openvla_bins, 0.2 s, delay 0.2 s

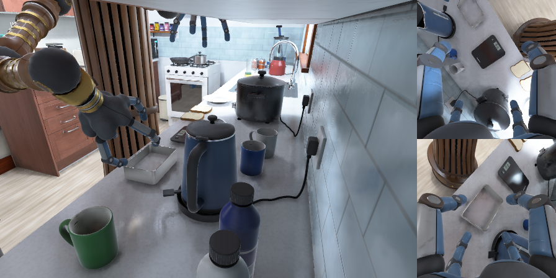R -219 -3 680, 22 43 87, 93 16 -32, 123, tips 0 -71 179, 71 0 179, 0 71 179, -71 0 179. L -36 -400 925, -2 98 17, -98 -5 17, 195, tips 0 110 179, 110 0 179, 0 -110 179, -110 0 179. Camera 434, 1 -90 -43

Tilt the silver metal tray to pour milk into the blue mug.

128 128 128 128 128 128 161 128 128 128 128 128 128 128 128 128 128 128 128 128 128 128 128 128 128 255 128 128 128 128 128 128 128 128 128 128 128 128
